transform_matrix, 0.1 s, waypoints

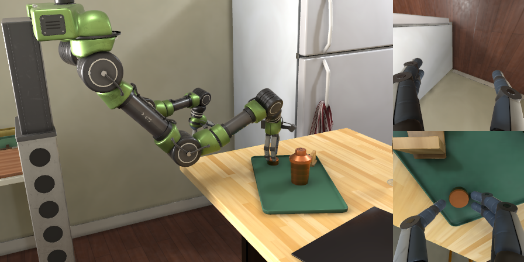R 702 -171 956, 0 0 -100, -71 -71 0, 47, tips 0 -32 145, 12 31 147, -12 32 146. L 688 443 830, 45 16 -88, -89 4 -45, 126, tips 0 75 145, 12 -74 147, -12 -74 147. Base. Camera -115 -1489 1588, 34 88 -33, 93 -38 -4
right matrix: 0.708 -0.706 0.004 0.702 -0.706 -0.708 -0.001 -0.171 0.003 -0.002 -1.000 0.956; gripper: 0.047; thumb: 0.000 -0.032 0.145; index: 0.012 0.031 0.147; middle: -0.012 0.032 0.146
left matrix: 0.039 -0.893 0.449 0.688 -0.986 0.039 0.163 0.443 -0.163 -0.449 -0.879 0.830; gripper: 0.126; thumb: 0.000 0.075 0.145; index: 0.012 -0.074 0.147; middle: -0.012 -0.074 0.147
base: 0.000 0.000 0.000

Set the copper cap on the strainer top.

right matrix: 0.707 -0.707 -0.004 0.702 -0.707 -0.707 -0.001 -0.171 -0.002 0.004 -1.000 0.941; gripper: 0.037; thumb: 0.000 -0.027 0.145; index: 0.012 0.026 0.147; middle: -0.012 0.027 0.146
left matrix: 0.039 -0.892 0.449 0.688 -0.986 0.039 0.164 0.442 -0.164 -0.449 -0.878 0.830
base: 0.000 0.000 0.001
